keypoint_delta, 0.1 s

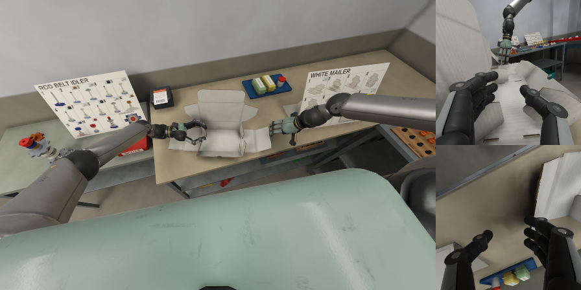R 318 640 421, -20 93 31, -98 -22 3, 55, tips 0 -37 145, 23 36 147, 0 35 147, -23 35 146. L -74 606 393, 100 0 -2, -2 26 -96, 38, tips 0 30 145, 23 -26 146, 0 -27 146, -23 -31 147. Base. Head -11 62. Camera 696, 0 88 47, 100 0 0

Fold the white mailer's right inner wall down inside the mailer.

R500501501504500500496499500t500500500i500501499m500500500r500500500 L499510499500500494500504504t500502501i500500500m500500500r500510498 B500500500
